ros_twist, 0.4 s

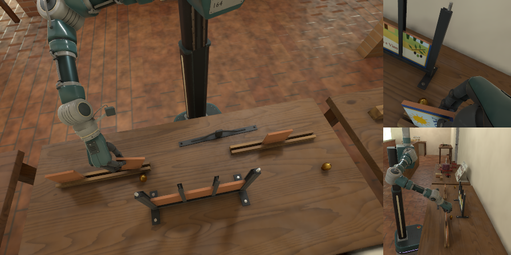R 298 -523 122, 8 27 -96, 95 -31 -1, 4, tips 16 35 124, 24 54 125, 7 54 125, -10 41 57, -22 41 52. Base. Camera 639 -394 775, -45 21 -87, 47 88 -3

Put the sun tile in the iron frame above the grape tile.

twist: {linear: {x: 0.012, y: 0.035, z: 0.016}, angular: {x: -0.63, y: 0.20, z: 0.02}}
gripper: {position: 0.000}
thumb: {thumb_x: 0.000, thumb_y: 0.000, thumb_z: 0.000}
index: {index_x: 0.000, index_y: 0.000, index_z: 0.000}
middle: {middle_x: 0.000, middle_y: 0.000, middle_z: 0.000}
ring: {ring_x: 0.000, ring_y: 0.003, ring_z: -0.003}
little: {little_x: -0.001, little_y: 0.002, little_z: -0.001}
cmd_vel: {linear: {x: 0.000, y: 0.000}, angular: {z: 0.000}}
